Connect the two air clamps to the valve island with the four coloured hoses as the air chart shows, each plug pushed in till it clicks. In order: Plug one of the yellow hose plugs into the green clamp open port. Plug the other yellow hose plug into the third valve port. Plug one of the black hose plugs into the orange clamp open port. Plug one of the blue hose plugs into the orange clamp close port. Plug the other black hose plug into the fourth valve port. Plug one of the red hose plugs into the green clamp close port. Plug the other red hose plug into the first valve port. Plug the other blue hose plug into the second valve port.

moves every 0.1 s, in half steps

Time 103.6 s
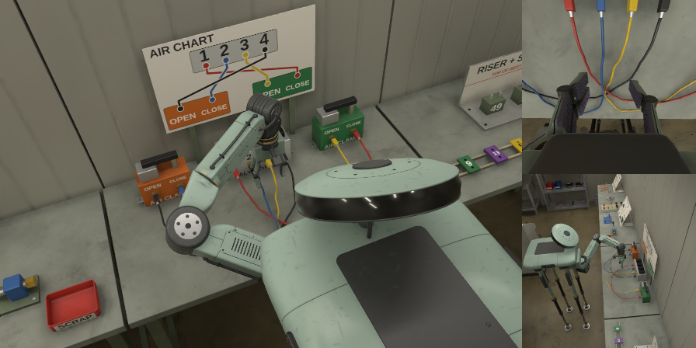C548 R490752478499600501594500533071e443711405

R544466415e498482453
R537472428e499486462
R527480448497500498500e501488473
R518486466
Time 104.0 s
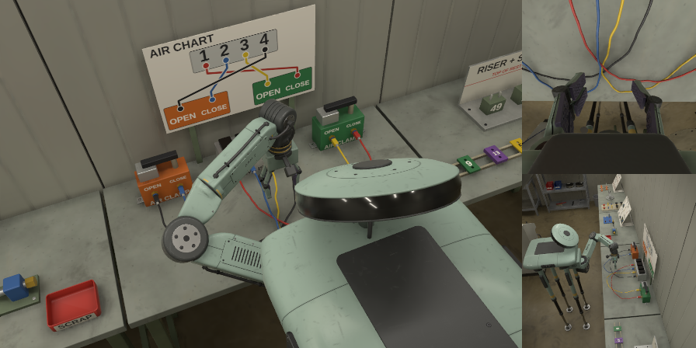C548 R497746465499600501594500533075e443708396

R508494486
hold
R500500500
hold
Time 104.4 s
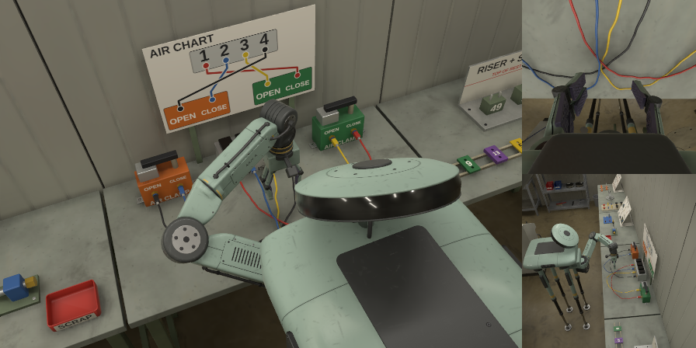C548 R497746464500600500594500533075e443707395

hold
hold
hold
hold
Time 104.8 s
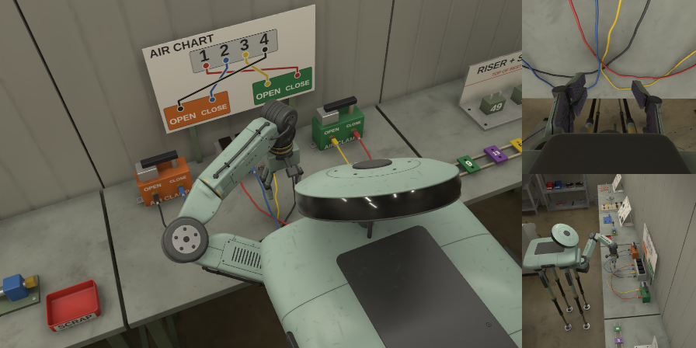C548 R497746464500600500594500533075e443707395

hold
hold
